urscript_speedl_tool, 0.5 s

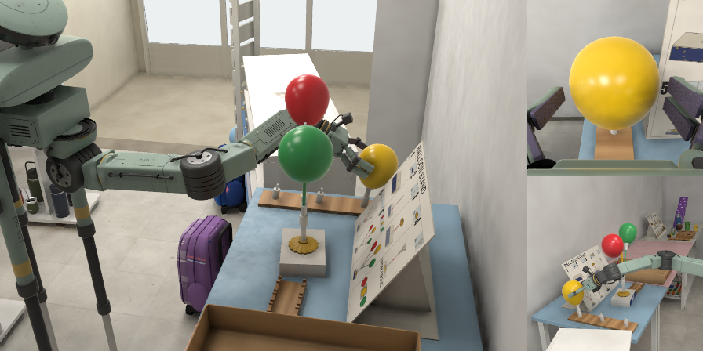R 284 721 1367, 84 51 -19, -22 -1 -98, 120. Base. Camera 877, -1 48 87, 100 2 0

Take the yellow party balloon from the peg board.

speedl(in_tool([-0.001, 0.000, 0.049, 0.01, -0.01, -0.01]), a=5)
rq_move(39)
set_base([0.000, 0.000, 0.000])
